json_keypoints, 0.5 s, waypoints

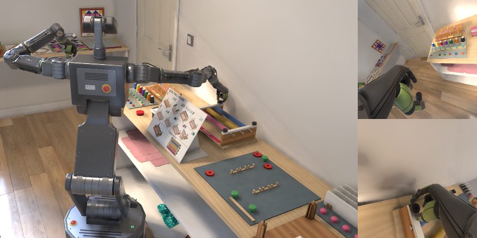R 428 -709 928, 0 0 -100, -25 -97 0, 8, tips -1 30 125, 32 61 126, 7 45 69, -10 42 62, -22 41 56. L 400 267 1168, 0 -1 -100, -96 27 0, 16, tips 17 -26 107, 17 -69 108, 6 -44 74, -10 -40 66, -22 -39 60. Base. Camera -1781 -431 1857, 90 0 -44, 3 -100 6
{"right": {"points": [428.0, -709.3, 1048.2, 431.2, -695.4, 928.3, 424.1, -722.6, 928.2], "thumb": [-1.0, 30.1, 125.0], "index": [31.8, 61.1, 125.6], "middle": [6.5, 45.3, 69.1], "ring": [-9.9, 42.3, 62.0], "little": [-22.0, 41.2, 56.3]}, "left": {"points": [400.0, 267.7, 1288.0, 382.6, 271.6, 1168.0, 416.9, 262.1, 1168.0], "thumb": [16.8, -25.8, 106.6], "index": [16.9, -68.9, 108.1], "middle": [6.4, -43.8, 73.8], "ring": [-9.9, -40.4, 66.0], "little": [-21.6, -39.1, 59.9]}, "base": [0.0, 0.0, 0.000]}

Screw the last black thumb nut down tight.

{"right": {"points": [428.2, -709.2, 1048.2, 430.2, -699.3, 928.2, 425.2, -718.7, 928.2], "thumb": [9.8, 36.6, 123.6], "index": [23.8, 54.2, 123.6], "middle": [6.5, 45.2, 68.3], "ring": [-9.9, 42.2, 62.1], "little": [-21.8, 41.3, 56.4]}, "left": {"points": [399.9, 267.6, 1288.0, 382.6, 271.6, 1168.0, 416.9, 262.0, 1168.1], "thumb": [16.7, -25.8, 106.6], "index": [17.0, -68.6, 108.2], "middle": [6.5, -43.9, 73.9], "ring": [-10.0, -39.7, 65.7], "little": [-20.6, -39.1, 59.4]}, "base": [0.1, 0.0, 0.000]}
